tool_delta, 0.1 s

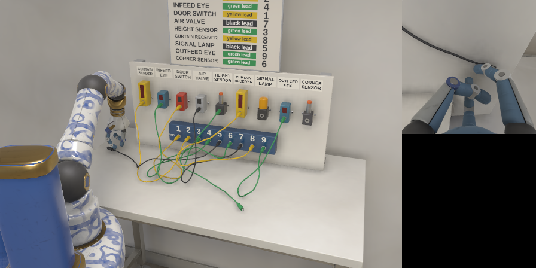R -366 757 1574, -7 100 7, -70 -9 71, 28, tips 0 29 102, 16 9 147, -16 9 147. Base. Camera 781, -1 41 91, 100 2 0

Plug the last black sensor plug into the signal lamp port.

R505513482500500496501t500500500i500500500m499500499 B500500500
